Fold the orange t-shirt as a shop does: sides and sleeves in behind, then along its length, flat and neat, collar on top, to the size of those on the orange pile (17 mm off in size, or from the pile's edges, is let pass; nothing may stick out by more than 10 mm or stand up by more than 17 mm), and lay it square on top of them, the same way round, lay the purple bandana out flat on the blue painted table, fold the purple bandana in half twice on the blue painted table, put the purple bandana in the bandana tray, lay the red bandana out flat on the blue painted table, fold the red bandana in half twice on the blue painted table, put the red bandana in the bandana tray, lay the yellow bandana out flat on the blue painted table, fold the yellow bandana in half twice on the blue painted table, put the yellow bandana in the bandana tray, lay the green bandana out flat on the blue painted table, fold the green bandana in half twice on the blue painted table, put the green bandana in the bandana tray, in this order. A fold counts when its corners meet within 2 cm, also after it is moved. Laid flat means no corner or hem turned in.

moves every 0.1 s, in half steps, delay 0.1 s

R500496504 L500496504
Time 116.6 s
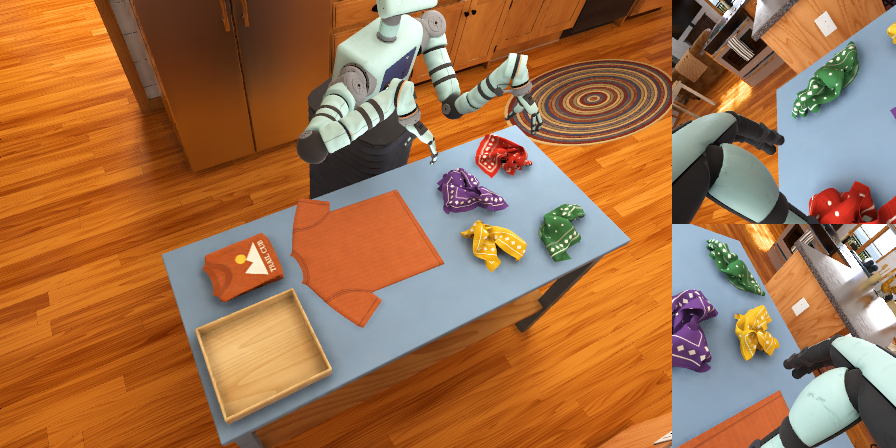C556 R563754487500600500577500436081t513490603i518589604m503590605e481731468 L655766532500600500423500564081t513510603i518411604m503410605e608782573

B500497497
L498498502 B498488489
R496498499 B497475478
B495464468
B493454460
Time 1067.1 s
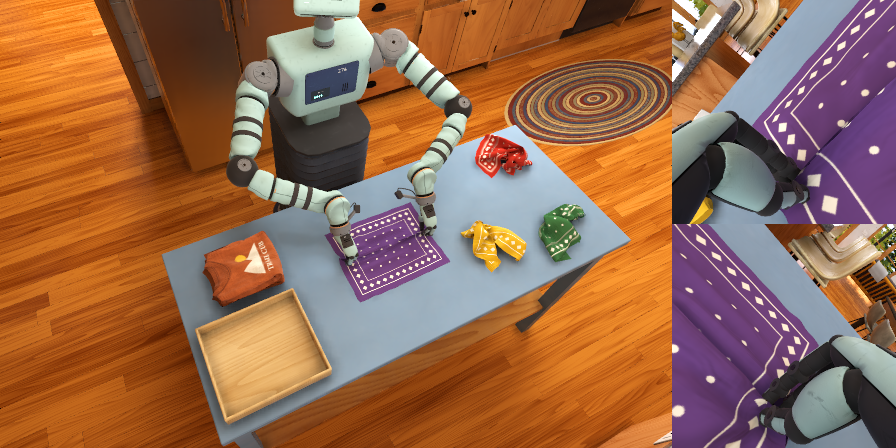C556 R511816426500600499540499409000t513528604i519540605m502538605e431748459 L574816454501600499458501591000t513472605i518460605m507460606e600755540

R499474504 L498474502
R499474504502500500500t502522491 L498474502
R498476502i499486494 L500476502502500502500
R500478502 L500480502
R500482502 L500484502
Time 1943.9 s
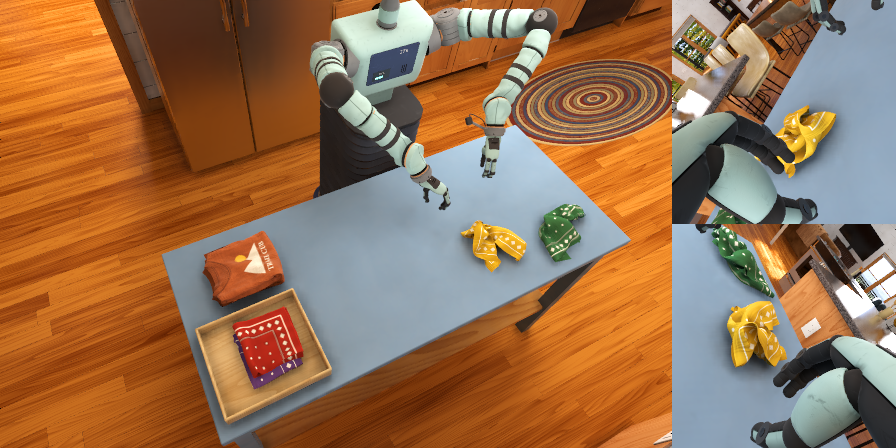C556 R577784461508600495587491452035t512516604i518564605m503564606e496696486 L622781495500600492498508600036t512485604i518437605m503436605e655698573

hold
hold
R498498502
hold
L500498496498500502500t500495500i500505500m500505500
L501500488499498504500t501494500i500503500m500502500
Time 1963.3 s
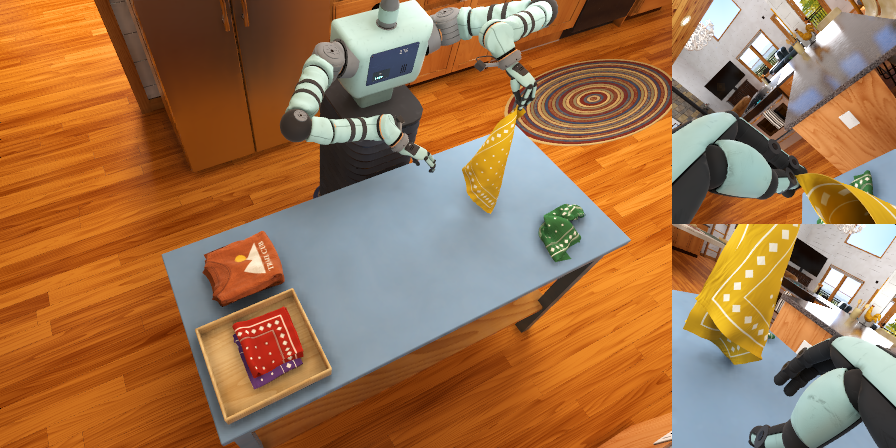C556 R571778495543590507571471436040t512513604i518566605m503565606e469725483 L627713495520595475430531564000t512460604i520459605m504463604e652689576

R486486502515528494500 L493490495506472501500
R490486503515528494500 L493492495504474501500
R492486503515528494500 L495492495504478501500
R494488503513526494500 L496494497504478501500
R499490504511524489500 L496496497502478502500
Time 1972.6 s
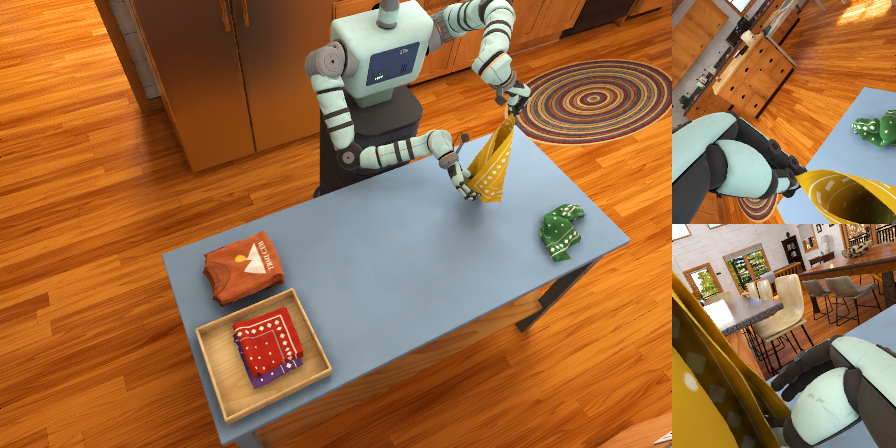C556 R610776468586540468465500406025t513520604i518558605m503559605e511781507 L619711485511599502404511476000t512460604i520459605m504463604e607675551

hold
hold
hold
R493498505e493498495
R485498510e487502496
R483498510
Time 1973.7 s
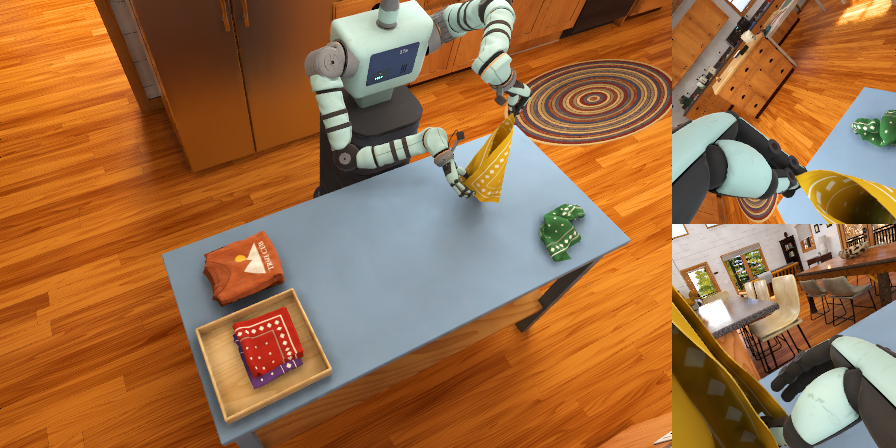C556 R607777471585541468465500407024t513521604i518557605m503558605e508783508 L619711485511599502404511476000t512460604i520459605m504463604e607675551

R501496508t500503500i500496500m500496500
R501496508t500503500i500496500
Rt500500501i500501500m500500501
Rt500506499i500497499m500499499
Rt500502500i500498500m500498500
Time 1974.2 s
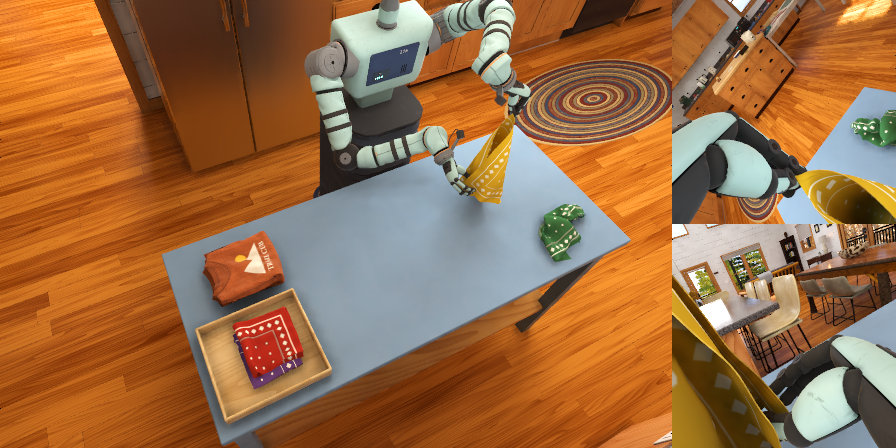C556 R607776472585541468465500406017t513525604i518554605m504555605e508783509 L619711485511599502404511476000t512460604i520459605m504463604e607675551

hold
Rt500499501i500501501m500499501
Rt500501500i499500500m500499500
Rt501506498i500496499m500498499
R500498504t500504500i500495500m500495500
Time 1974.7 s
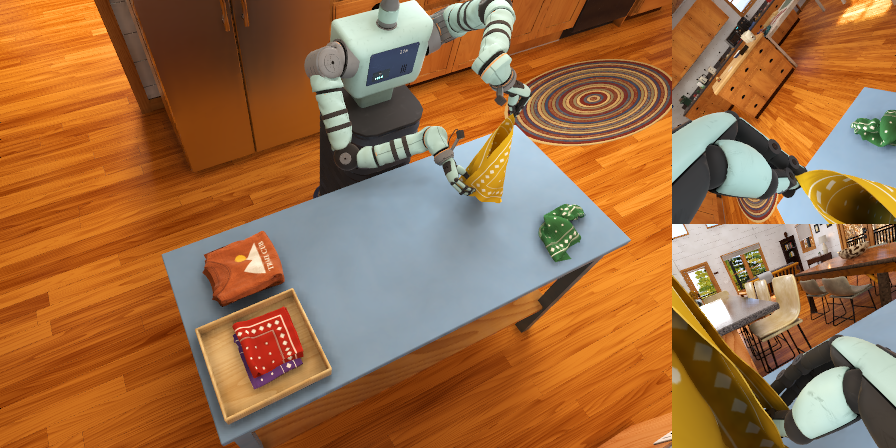C556 R607776472585541468465500406012t513527604i518552605m504553605e508783508 L619711485511599502404511476000t512460604i520459605m504463604e607675551

R501498508m500495500
Ri500497500m500496500
R501496508t500502501i500496500m500495500
Rt500504500i500495500m500495500
Rt500504500m500495500
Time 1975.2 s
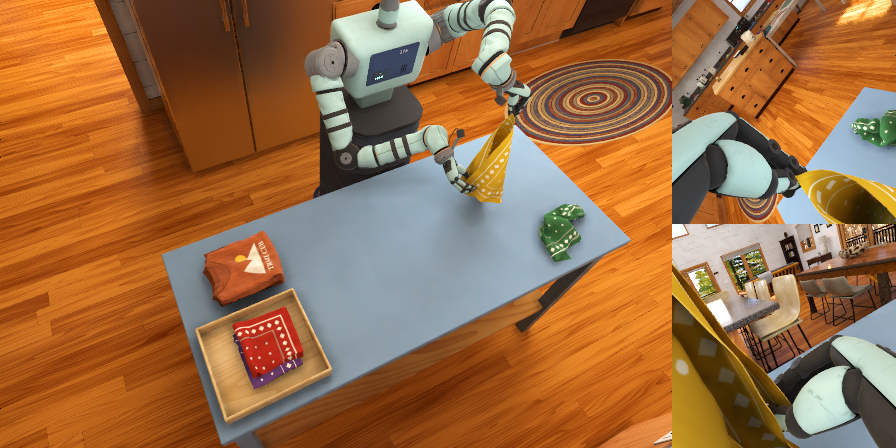C556 R607776473585541468465500407002t513531605i518546605m504546605e509784509 L619711485511599502404511476000t512460604i520459605m504463604e607675551

Rt500505500i500495500m500495500
Rt500506500i500494499m500494500
Rt500507499
Ri499496499m500497499
Rt500513496i499492497m500495497
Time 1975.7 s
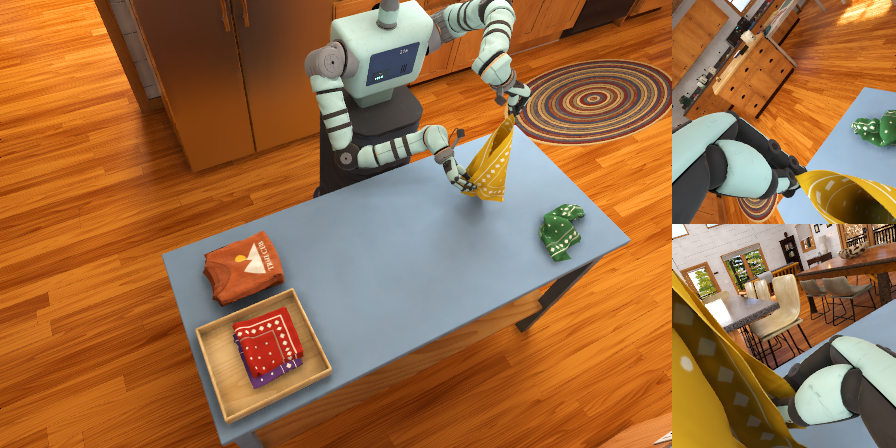C556 R607777473585541468465500407000t513533606i518543606m503541607e509784509 L619711485511599502404511476000t512460604i520459605m504463604e607675551

Rt501518494i498489496m501494496
Rt501520493i498488495m501493496
Rt501519493
hold
hold
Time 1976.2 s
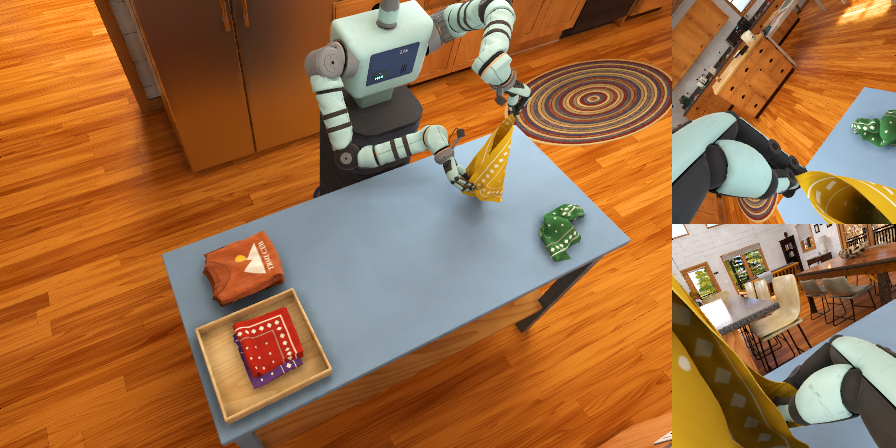C556 R607776473585541468465500407000t513533606i515542605m503540606e509784509 L619711485511599502404511476000t512460604i520459605m504463604e607675551

hold
hold
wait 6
R496496502 L500498504500502500500
R494494503498498502500t502522491i502487494m501493496
R492494501499496504500t502523491 L503498506500504500500e502498504
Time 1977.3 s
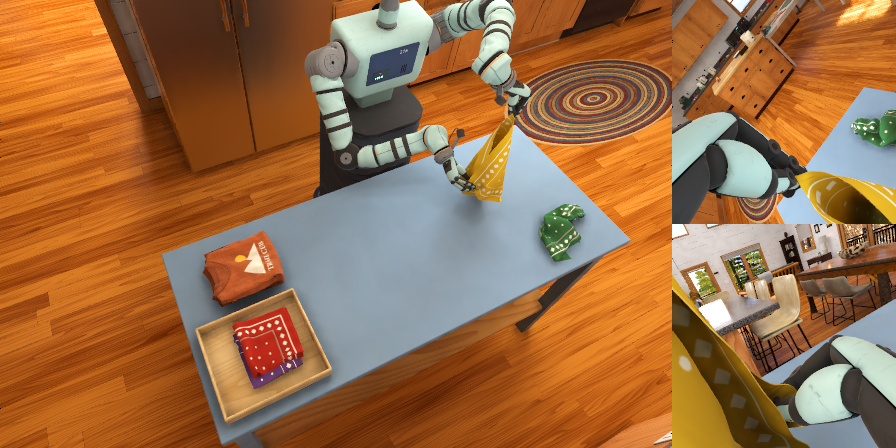C556 R607776473585541468465500406000t512533606i515542605m503540606e509784509 L619712485511599502403511476000t512460604i520459605m504463604e608675551

R490492501501496506500i502486494 L505498507500508500500e507494507
R488488501501494506500m500493496 L507498507500510500500e513494510
R486486502501494508500e489498495 L509500507500512498500e517494510
R484484502501492510500e492502501 L511500509500514498500e520494512
R482486500501492510500i501486494e490504499 L511500511500516500500e522494513
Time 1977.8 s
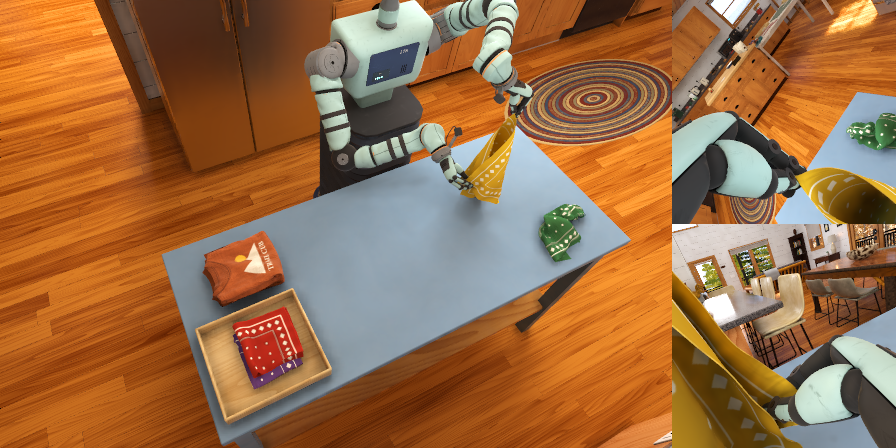C556 R604775473584546472469498405000t513533606i515542605m503540606e506783508 L621712485512599501402512484000t512460604i520459605m504463604e611673554

R480484500501492510500 L511502511500516500500
R480482500501492512500 L511502509500516498500
R480482500501492512500 L511502509502516498500
R480482500501490512500 L511502509502516498500
R480482500501490512500 L511502509500516500500
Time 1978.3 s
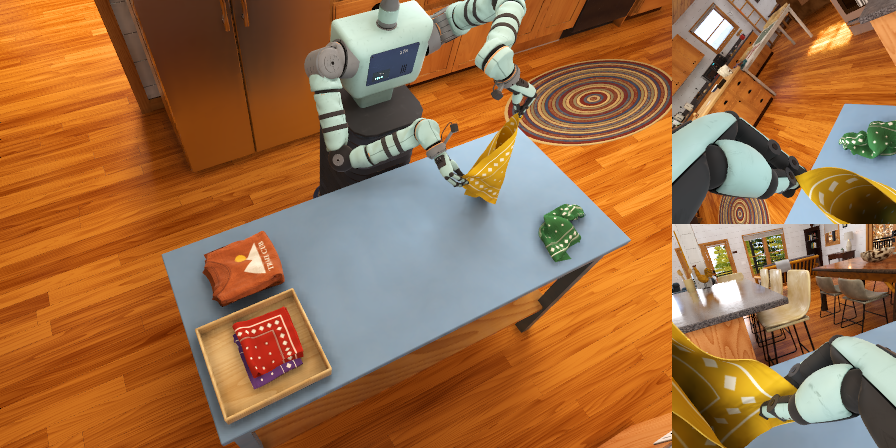C556 R599771473581555479477497403000t515534606i518543606m503539605e503783506 L624713487513599500401513499000t512460604i520459605m504462604e618671559

R482482502499492512500 L509502509500516500500
R482482502498492512500 L507502509500516498500
R482480502498490514500 L507502509500516498500
R480478500498490514500 L507502511500516498500
R480476500498492514500 L508502513498518498500
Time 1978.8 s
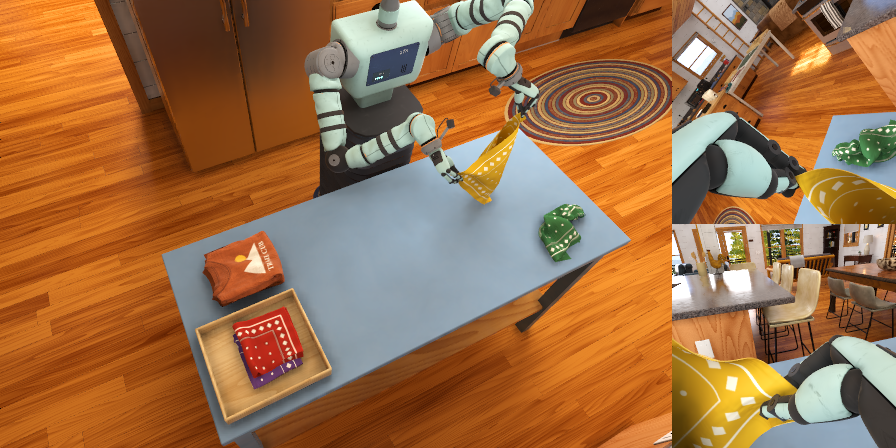C556 R594767473575565486487494401000t514534606i518543606m503538605e501780503 L627715489514599498402514515000t512459604i520460605m504462604e626672563

R478474501496492517500e494478481 L506502515498518498500
R478474501496490517500 L506502517500518500500
R480472500496490517500 L504502518500518500500
R478472501496488519500 L502504518500518498500
R478470501496488519500 L502504518500518498500
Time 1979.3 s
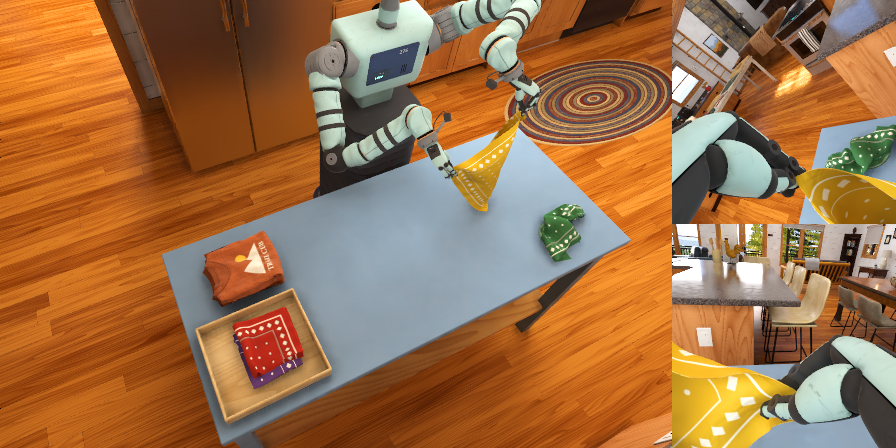C556 R588761473565575490497490401000t514535606i518543606m503538605e499775498 L629716492515599495406516532000t512459604i520460605m504462604e635673569

R478470501496490517500 L502504518500520498500
R480470502496490517500 L500504518500520498500
R480472504496490517500e500472480 L498504518500518498500
R480470504496490517500e493462475 L498504516500518500500e530522512
R482470504496490517500e495462476 L496504515500518500500e530526510
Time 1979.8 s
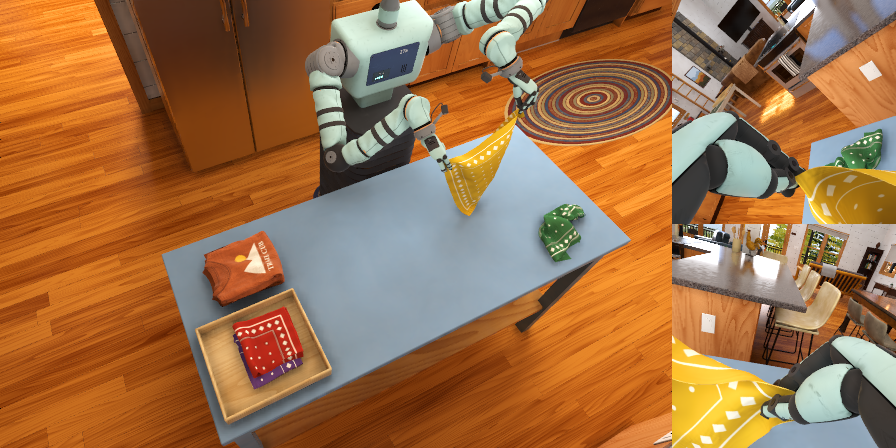C556 R582754473553585493509486401000t514535606i518543606m503538605e500769494 L630718497516598491414518548000t512459604i520461605m504462604e642676576

R483470506494492517500 L494506515498516498500e526522513
R481470508492492517500 L494508515498518498500e522518513
R481468510492492517500 L492506515498520498500
R481466512490492517500 L490508517498520500500
R481464512490492517500e493448475 L490510519500520500500
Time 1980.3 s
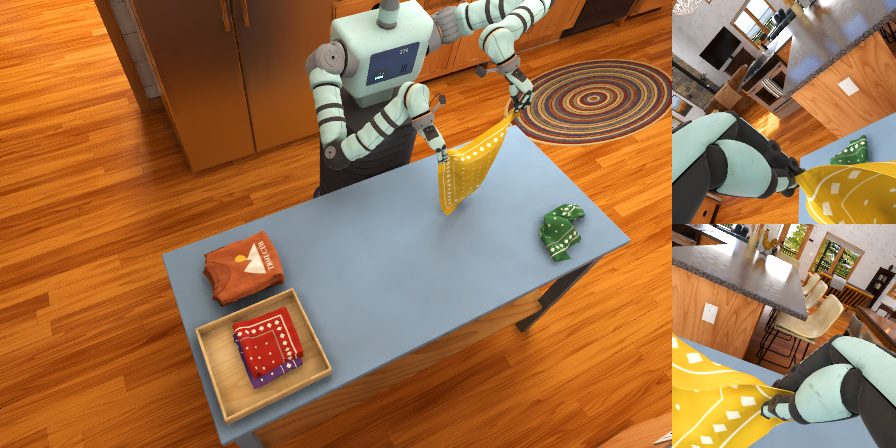C556 R576747474539592492520483404000t514535606i518543606m503538605e499760489 L628721500516598487424520562000t512459604i520461604m504462604e649681580

R481464512490492517500e480430470 L490512519500520498500
R479464513490494517500e476420473 L488512518498520498500
R480462515492494517500e477418479 L488512518498520500500
R482464514492492517500e480422484 L490510517498520500500
R482466514492492515500e478426489 L490510517500520498500
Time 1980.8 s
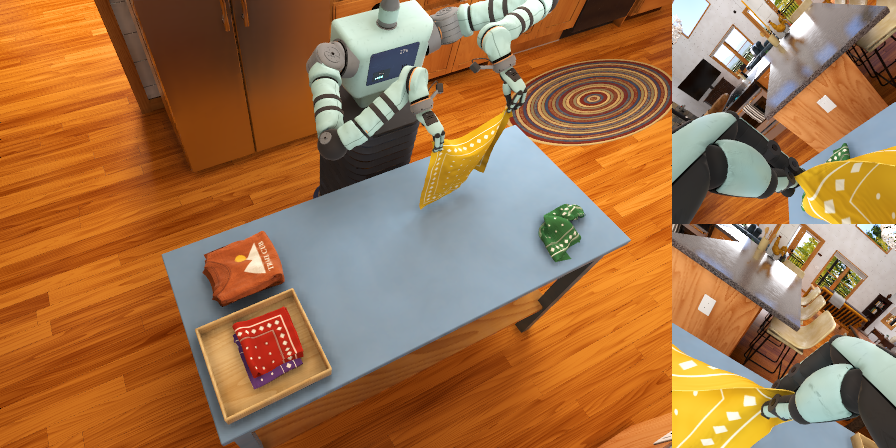C556 R571738477524596485530478407000t514535606i518543606m503538605e495740482 L626725504513598483438522575000t512458604i520461604m504462604e655685586

R484470514494494513500e481432494 L490510517500518498500
R485472512494494513500e484438498 L492510515498514500500
R487474510495494511500e488450501 L494506513498512500500
R489480509497496508500e492466501 L493506511500510500500
R491484507497498506500e494478501 L495502507500508500500
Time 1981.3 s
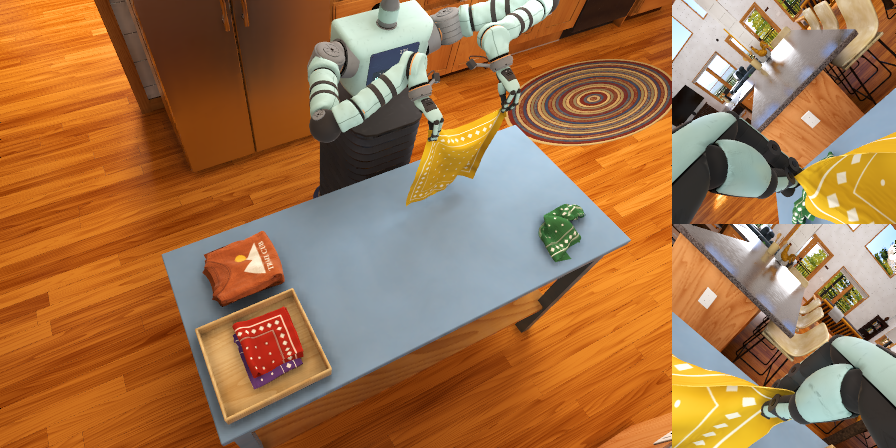C556 R567731480513597479538476411000t514535606i518543606m503538605e489722480 L624728508512597479450524584000t512458603i520461604m504462604e659689592

R495490505499498504500 L497500504
L497498504500502500500
hold
hold
hold
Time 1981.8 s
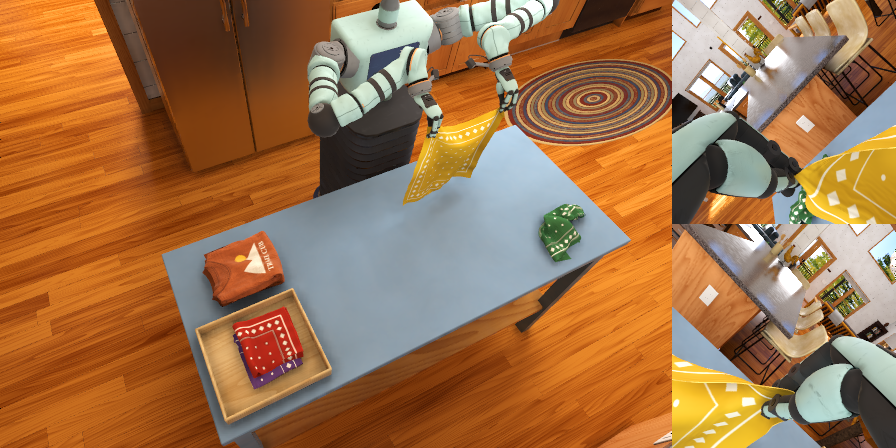C556 R566729481510597478540476412000t514535606i518543606m503538605e489718481 L623729509511597479454524586000t512458603i520461604m504461604e659690593

hold
L498496500
hold
hold
hold
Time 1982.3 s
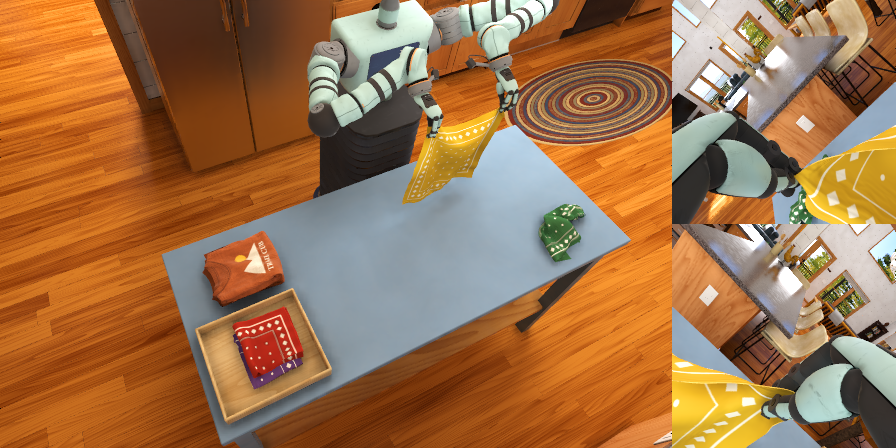C556 R566729481510597478540476412000t514535606i518543606m503538605e489718481 L623729509511597479454523586000t512458603i520461604m504461604e659690593

hold
hold
hold
hold
hold
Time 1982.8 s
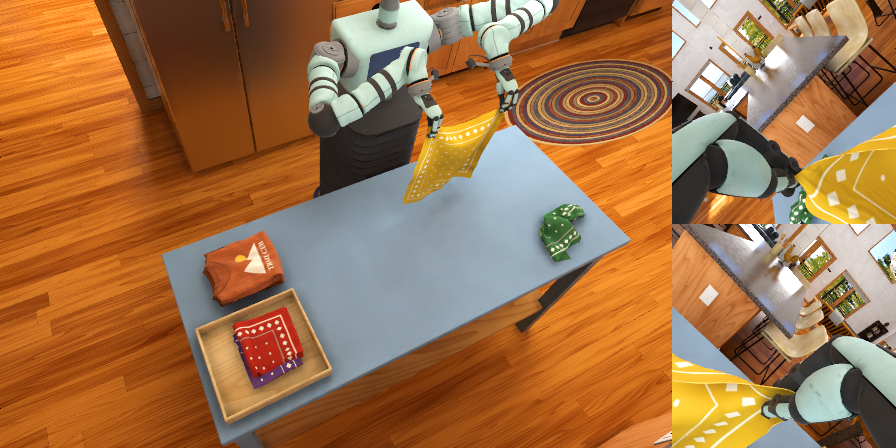C556 R566729481510597478540476412000t514535606i518543606m503538605e489718481 L623729509511597479454524586000t512458603i520461604m504461604e659690593

hold
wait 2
B499501500
B496507500
B492516500
R503494510498500500500 B487526500
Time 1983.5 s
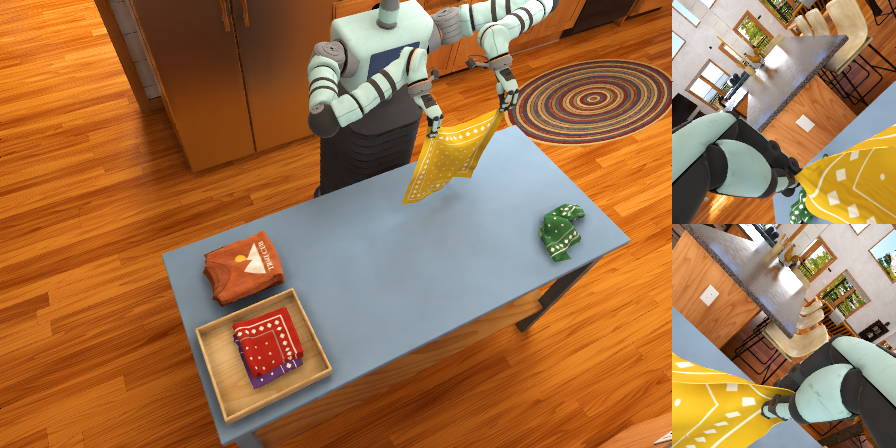C556 R566729481510597478540476412000t514535606i518543606m503538605e489718482 L623729510511597480454523586000t512458603i520461604m504461604e660690594

L510496513498500500500 B483535500
B479542500
L505498509 B476548501
B473553501
B471556500
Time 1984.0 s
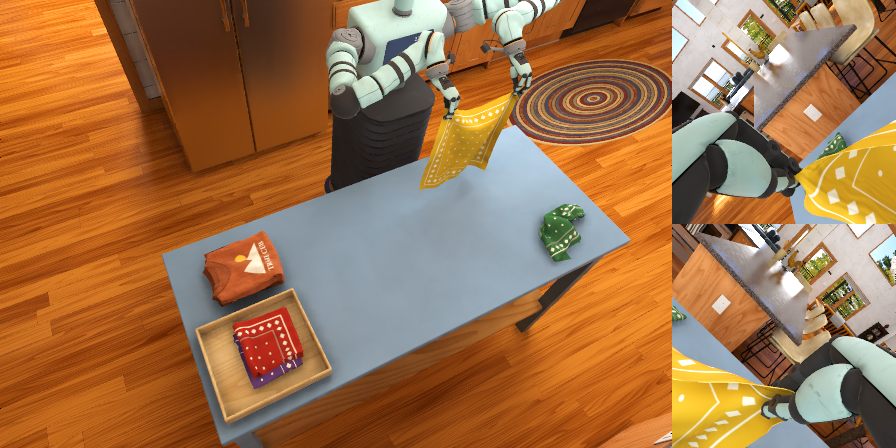C556 R582729503510597477540475412000t514535606i518543606m503538605e503717500 L640729531511597479454524585000t512458603i520461604m504461604e674690613

B470558500
B471558501
B471557501
B473555500
B475550500
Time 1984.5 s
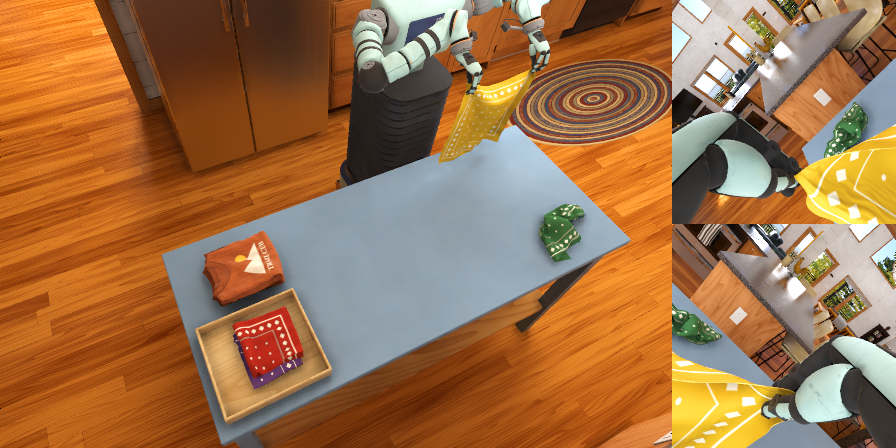C556 R604729532510597477541475412000t514535606i518543606m503538605e525718528 L661729560511597479454524585000t512458603i520461604m504461604e695690641

B478543500
B482536501
B486528501
B490519500
B495510500
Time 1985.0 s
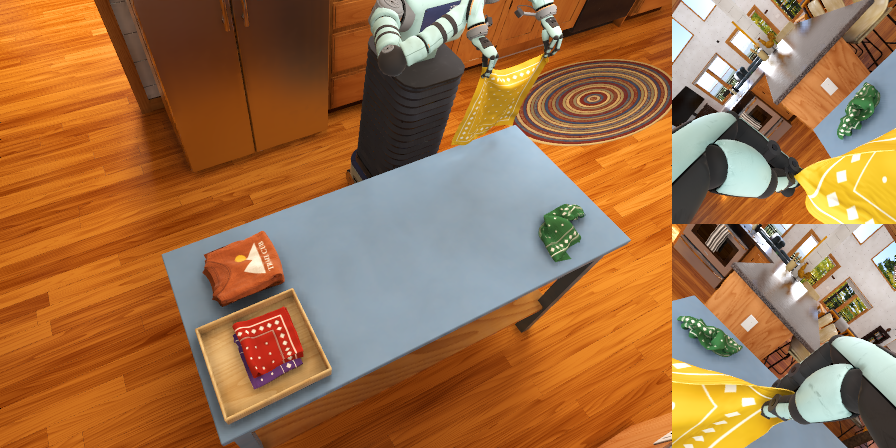C556 R618729550510597477541475412000t514535606i518543606m503538605e540718548 L675729579511597479454524585000t512458603i520461604m504461604e710690661

hold
hold
hold
hold
hold
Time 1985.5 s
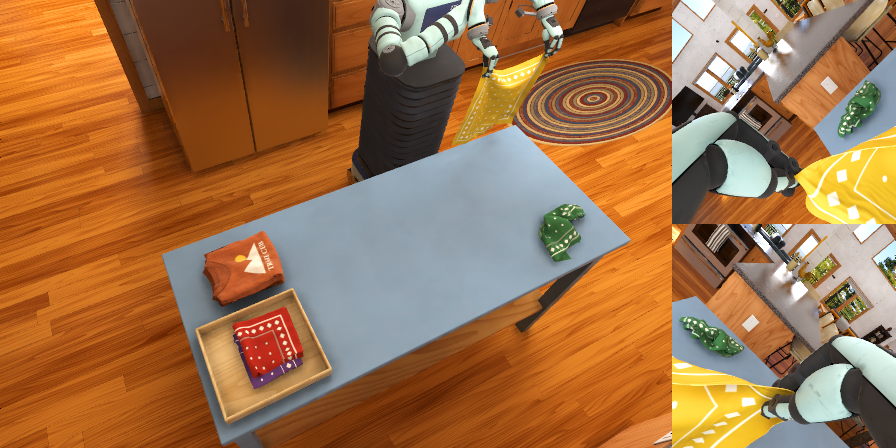C556 R618729550510597478541475412000t514535606i518543606m503538605e542718550 L675729579511597479454524585000t512458603i520461604m504461604e712690663

hold
hold
hold
hold
hold
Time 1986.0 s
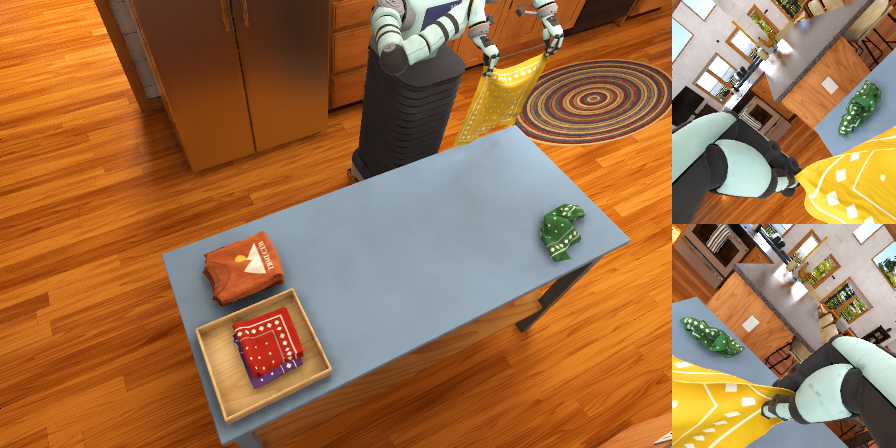C556 R619729551510597477541475412000t514535606i518543606m503538605e542718551 L676729580511597479454524585000t512458603i520461604m504461604e712690664

hold
hold
hold
hold
hold
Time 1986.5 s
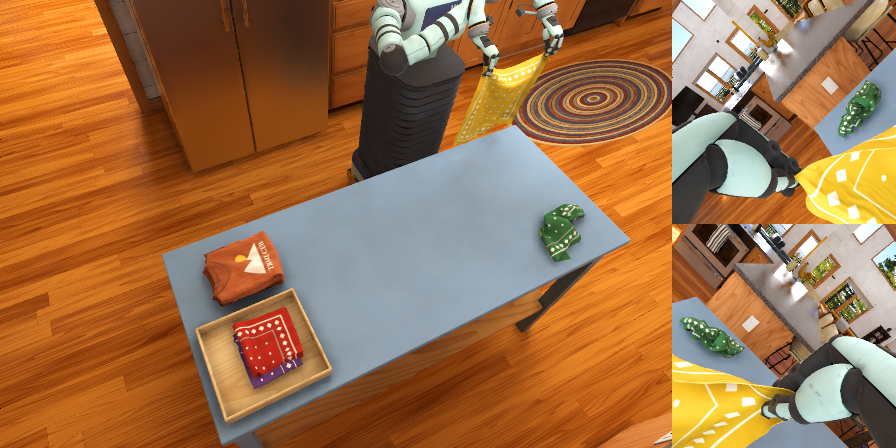C556 R619729551510597477541475412000t514535606i518543606m503538605e542718551 L676729580511597479454524585000t512458603i520461604m504461604e712690664

hold
hold
hold
hold
hold
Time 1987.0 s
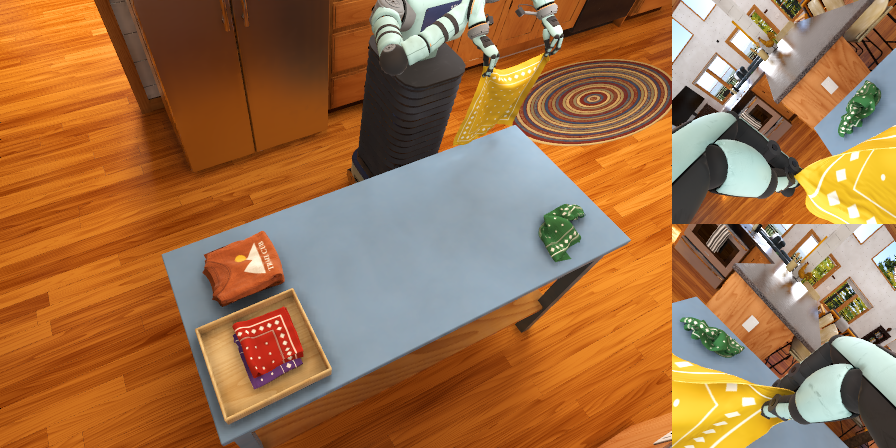C556 R619729551510597478541475412000t514535606i518543606m503538605e542718551 L676729580511597479454524585000t512458603i520461604m504461604e712690664

hold
hold
hold
hold
hold
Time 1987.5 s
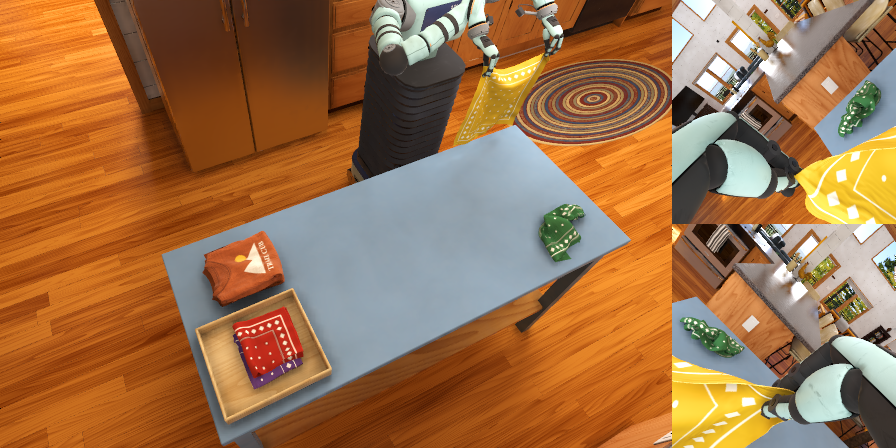C556 R619729551510597478541475412000t514535606i518543606m503538605e542718551 L676729580511597479454524585000t512458603i520461604m504461604e712690664

hold
hold
hold
hold
hold
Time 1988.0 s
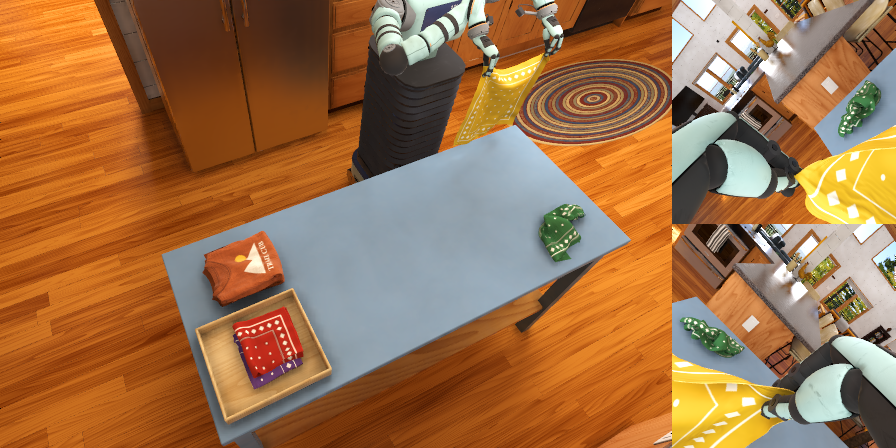C556 R619729551510597477541475412000t514535606i518543606m503538605e542718551 L676729580511597479454524585000t512458603i520461604m504461604e712690664

hold
hold
hold
hold
hold
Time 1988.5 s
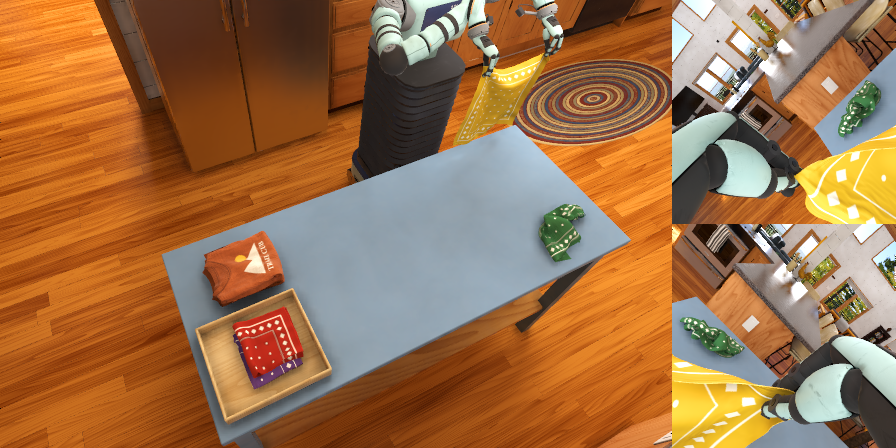C556 R619729551510597477541475412000t514535606i518543606m503538605e542718551 L676729580511597479454524585000t512458603i520461604m504461604e712690664

hold
hold
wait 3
R497498504502500500500 L497498504502500502500
R493500509504500501500 L495498509504500501500
R488500514506502503500 L494496515506500503500
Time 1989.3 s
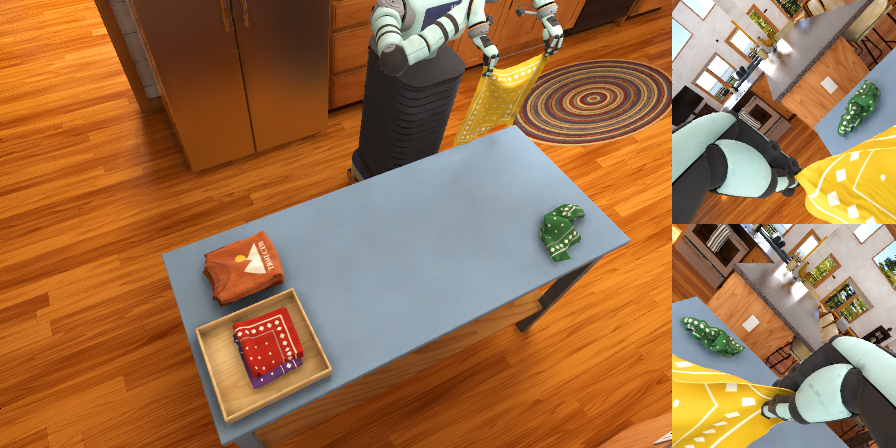C556 R619729551510597478541476412000t514535606i518543606m503538605e541718551 L676729580511597480453523585000t512458603i520461604m504461604e712690664

R484502518511502505500 L491496521509498505500
R483504522513502504500 L489498526511498507500
R483506524513502506500 L487498526513498506500
R483508524515502506500 L487498528513498506500
R481508523515504506500 L489498528513500508500
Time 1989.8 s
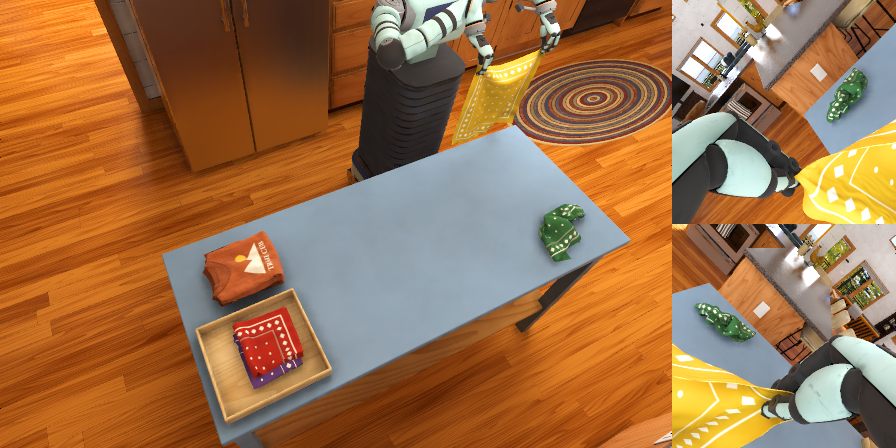C556 R615731555506599486540485410000t514535606i518543606m503538605e539713551 L674729585507599487451515586000t512458603i520461604m504461604e711688665

R481510523513504506500 L489500526513500508500
R485510522511502505500e494502499 L491500523511498505500
R488512518508500503500e498510498 L492500519506498503500
R490514513506500503500 L494500513504500503500
R493516509 L495506509
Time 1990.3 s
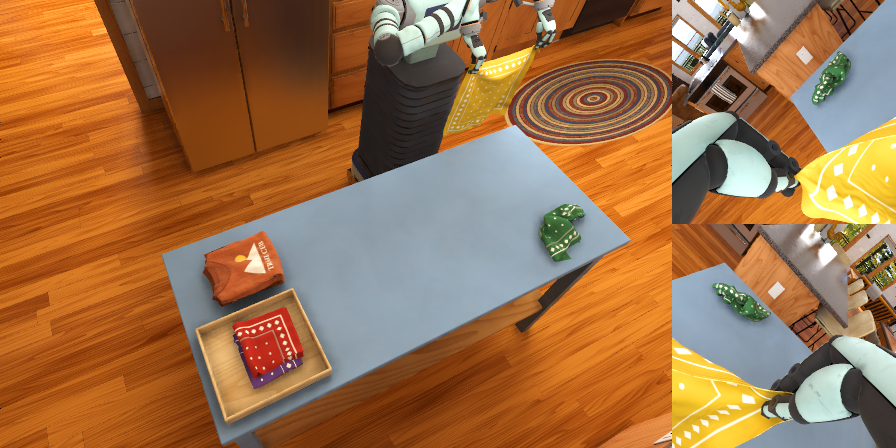C556 R611734562501600498538498408000t514535606i518543606m503538605e536710552 L671730592501600498450502586000t512458603i520461604m504461605e711687668

R495522507 L497514506
R497526506 L497522506
R499532506 L497530506
R499536504 L497536504
R497536504e501536496 L497538504
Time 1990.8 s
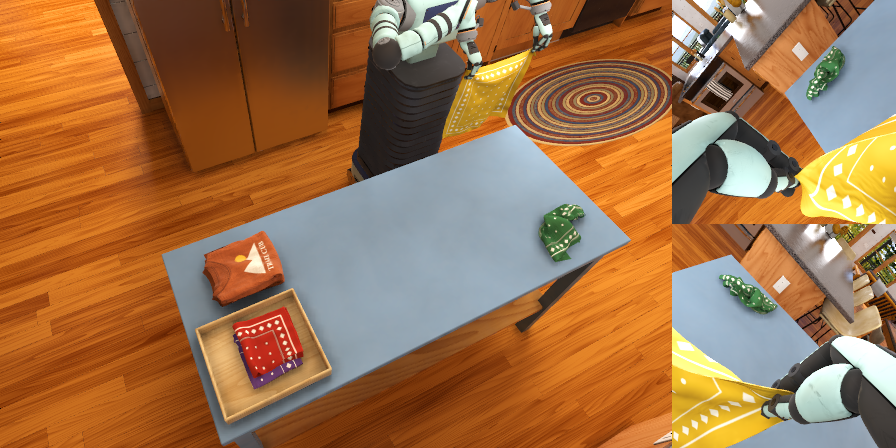C556 R609742564500600500538500408000t514535606i518543606m503538605e536714551 L670735594500600500450500586000t512458603i520461604m504461605e712688668

R497534504e501538496 L497538504
R496532502 L497534504
R496526502 L498528502
R499518504 L498522502
R500512500 L500514500
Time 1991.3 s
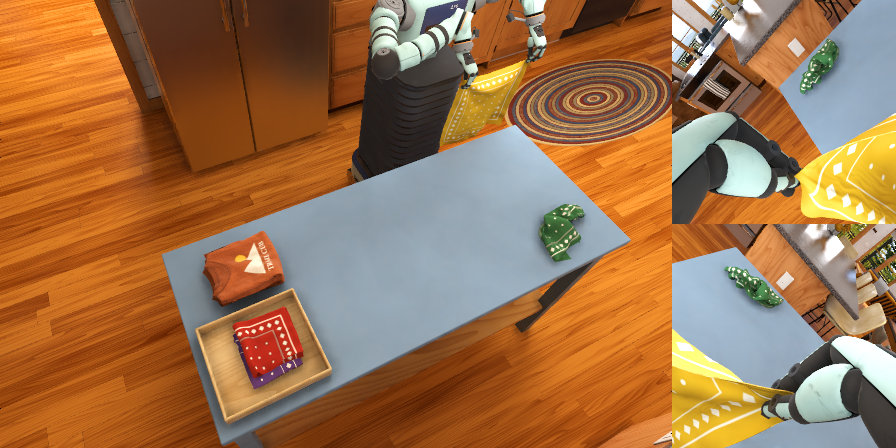C556 R609752564500600500538500408000t514535606i518543606m503538605e536722550 L670746594500600500450500587000t512458603i520461604m504461605e713692665

R501508496 L501506496
R503504492498500498500 L503504492498500498500
R504502487 L506502485
R508502483498500498500 L508502483498500498500
R510504481496500499500 L510502481
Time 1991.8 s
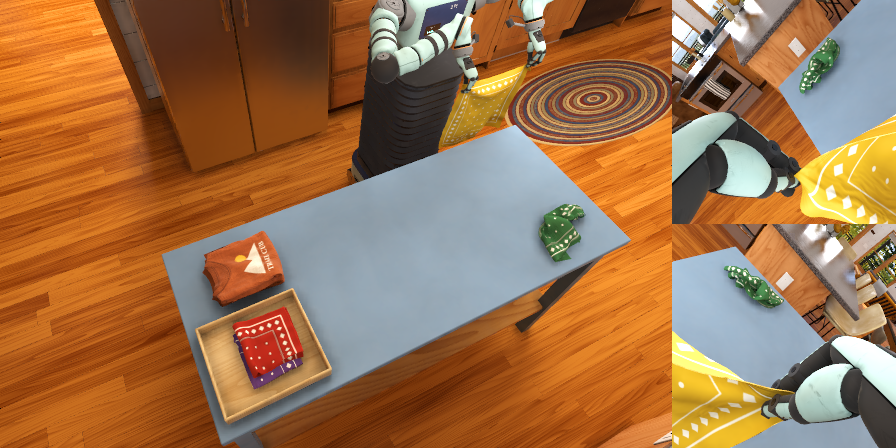C556 R610755562501600499538499408000t514535606i518543606m503538605e536726550 L671749592500600499450501586000t512458603i520461604m504461605e714694663

R510504481e508528501 L509504479496500499500
R510504481e508530501 L509506479
R510508481498500498500e504530501 L511508476
R509510479e504532503 L511510474
R511514476e506536503 L513514472498500498500
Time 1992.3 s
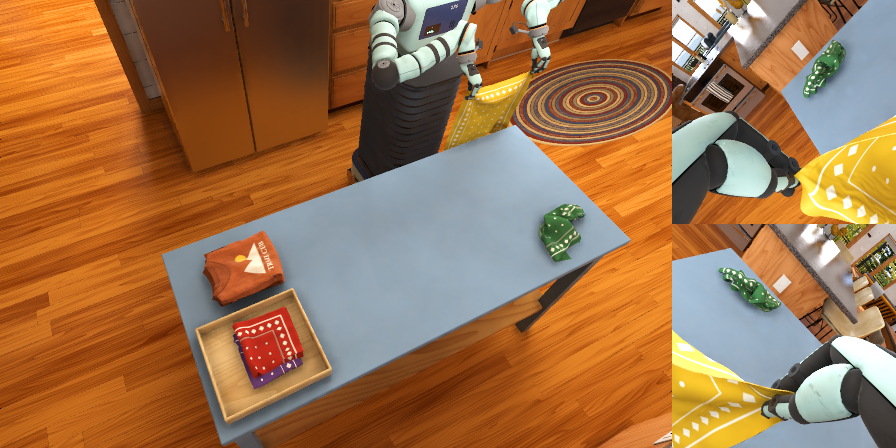C556 R613757556501600497538497408000t514535606i518543606m503538605e537733550 L675751585501600497450503586000t512458603i520461604m504461605e714697660

R513518474498500500500e509538505 L514518470
R513520472e507540505 L516522468
R514520470 L516522466
R514524470498500498500 L516524466
R514522468 L516524466
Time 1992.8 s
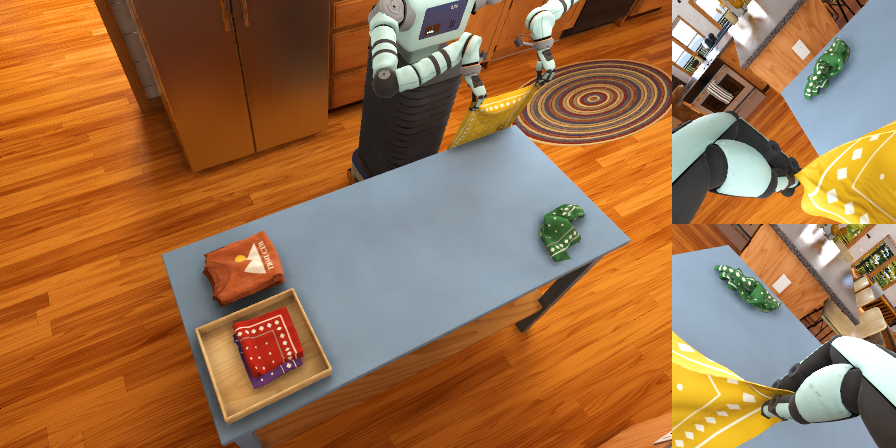C556 R617763548501600496538496408000t514535606i518543606m503538605e539742552 L679757576502600496450504586000t512458603i520461604m504461605e714702655

R514522470 L516524466498500498500
R513522472 L516524466
R515524472 L516524466498500500500
R516524468 L516526466
R516526466 L520528463
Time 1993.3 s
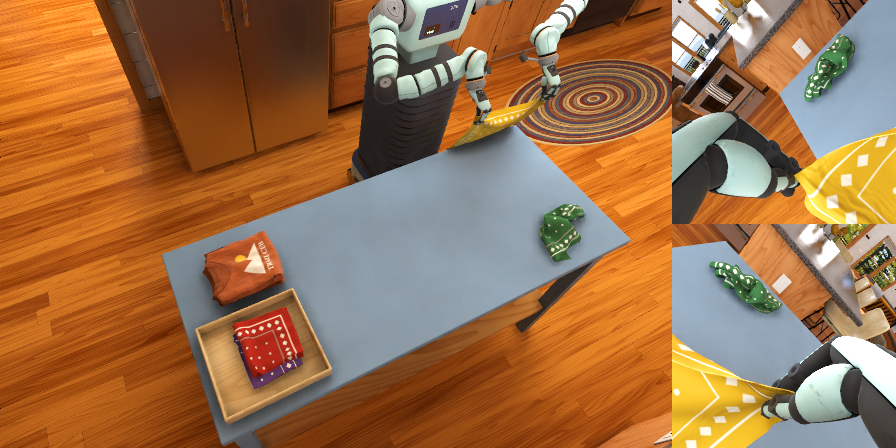C556 R622770538501600496538495408000t514535606i518543606m503538605e541750554 L684765565502600496450505586000t512458603i520461604m504461605e713708648

R516528464 L519530461500500500500
R518528464500500500500 L517532462
R518526466 L517530462
R514524470 L516526466500500500500
R511520476500500500500 L513522472
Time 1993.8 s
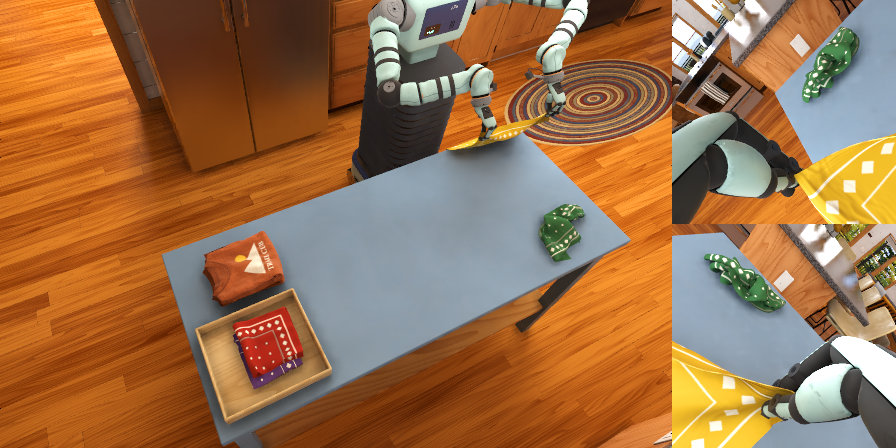C556 R627779528501600496538496408000t514535606i518543606m503538605e545754555 L689774554502600496450504586000t512458603i520461604m504461605e711715641

R508512483 L508514483
R505506491 L507506489
R502502498 L501502496
hold
hold
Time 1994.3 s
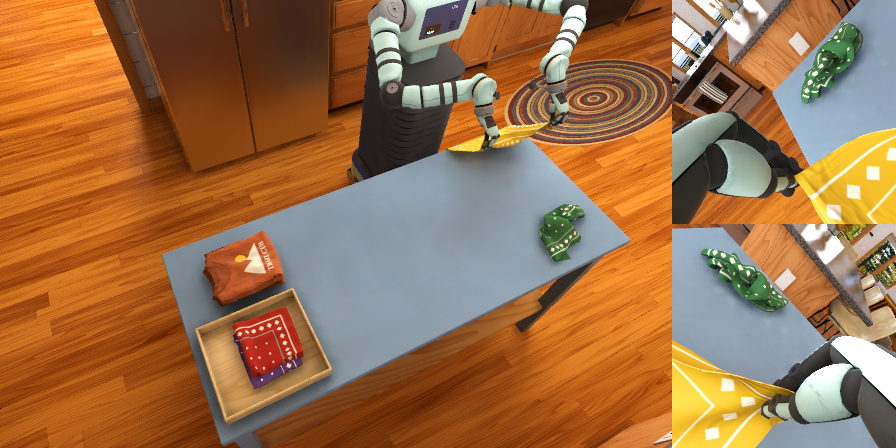C556 R629783523501600496538496408000t514535606i518543606m503538605e547755556 L692779549502600497450504586000t512458603i520461604m504461605e710719638

hold
hold
hold
hold
hold
hold
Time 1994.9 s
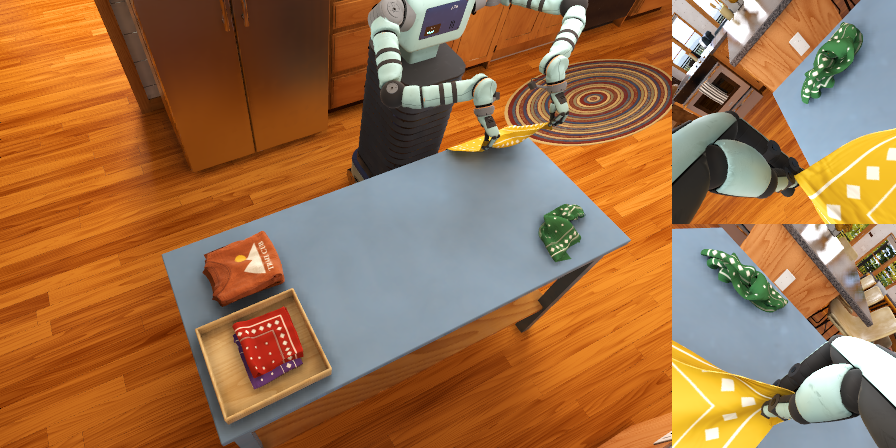C556 R629783523501600496538496408000t514535606i518543606m503538605e547755556 L692779549502600497450504586000t512458603i520461604m504461605e710719638

hold
R500500500 L500500500e495498493
R500504498502500500500 L501506496500500502500
R501510494 L503512492502500502500
R503518490502500500500 L505520489504500501500
R504522485504500501500 L504526487
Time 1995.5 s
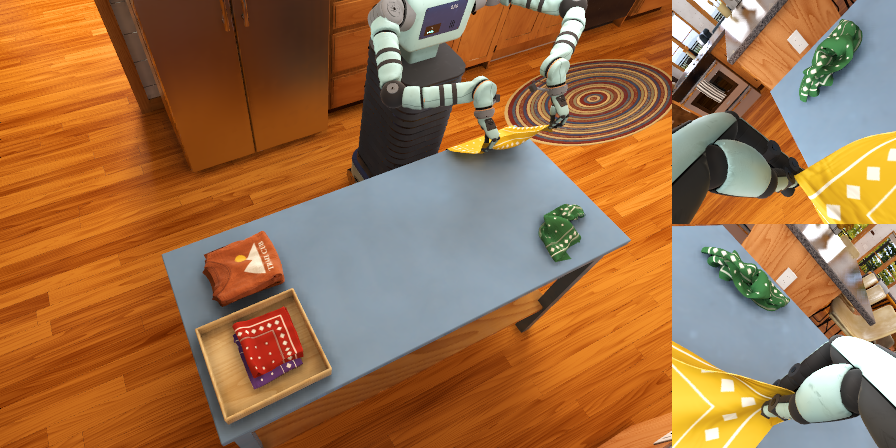C556 R630785522501600497538497408000t514535606i518543606m503538605e547755556 L693781548501600498450502586000t512458603i520461604m504461605e709719637

R506524485504500501500 L506528485502500502500
R506526485504500501500 L508530483504500501500
R506528483504500501500 L510532483504500501500
R506528483504500501500 L508532481502500502500
R506526485 L506530483502500502500
